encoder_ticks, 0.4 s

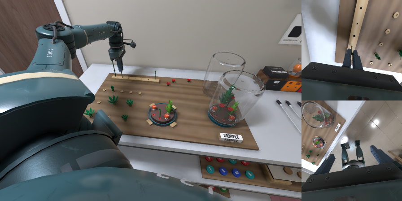R joints 154 13 -126 73 -28 100 -136, 408 -85 1274, 0 0 -100, 0 -100 0, 110. L joints 102 74 -114 51 -79 82 -76, 416 662 908, 0 -1 -100, -78 -62 0, 7. Torso joints 366. Base. Head 47 44. Camera 86 60 1297, 49 52 -70, 73 -69 0
3805,2195,617,2876,1725,3188,506,110,3205,2890,749,2629,1150,2982,1185,7,366,0,0,2048,2580,2550

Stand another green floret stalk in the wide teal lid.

3805,2196,617,2877,1725,3187,506,110,3224,2894,755,2633,1137,3003,1189,7,366,0,0,2048,2580,2550
